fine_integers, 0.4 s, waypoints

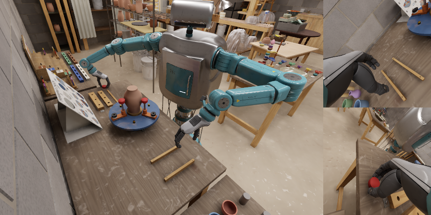R 321 -584 19, 0 0 -100, -61 79 0, 32, tips 15 21 124, 24 67 125, 7 68 126. L 477 300 172, 0 -1 -100, -92 39 0, 64, tips 15 -7 124, 24 -86 126, 6 -86 126. Base. Camera 910 509 706, -61 -50 -61, -65 76 3
32101,-58415,1869,10098,-29726,18,3195,1549,2074,12445,2380,6716,12532,671,6823,12564,47687,30030,17236,17293,-26132,119,6411,1502,-699,12447,2401,-8600,12555,598,-8620,12553,0,0,0

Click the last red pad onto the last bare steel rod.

32103,-58429,1918,10095,-29727,25,1282,1752,4711,11733,2277,5693,12234,561,5457,12077,47685,30006,17214,17292,-26132,117,6383,1482,-762,12447,2399,-8621,12555,595,-8673,12554,0,-1,0
